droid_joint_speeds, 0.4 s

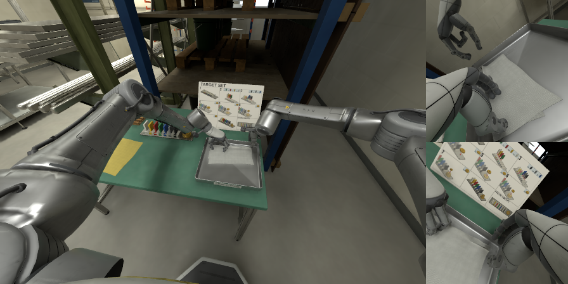R joints 80 43 -84 83 -125 58 -111, 716 -95 97, -1 0 -100, 100 1 -1, 32, tips 15 27 134, 26 75 136, 7 75 135, -11 44 71. L joints 88 33 -134 64 17 36 67, 707 84 21, 0 -3 -100, -7 100 -3, 52, tips 13 -17 133, 26 -86 136, 7 -86 135, -11 -43 71. Torso joints 732. Base. Head 10 44. Camera 138 14 634, 70 13 -70, 18 -98 0

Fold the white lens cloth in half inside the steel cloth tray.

[0.00, 0.00, 0.00, 0.00, 0.00, 0.00, 0.00, 0.68, 0.000, 0.000, 0.000, 0.000, 0.000, 0.000, 0.000, 0.000, 0.000, 0.000, 0.000, 0.000, -0.02, -0.01, -0.03, -0.10, -0.02, 0.14, -0.05, 0.48, 0.000, 0.000, 0.000, 0.000, 0.000, 0.000, 0.000, 0.000, 0.000, 0.000, 0.000, 0.000, 0.000, 0.000, 0.000, 0.000, 0.00, 0.00]
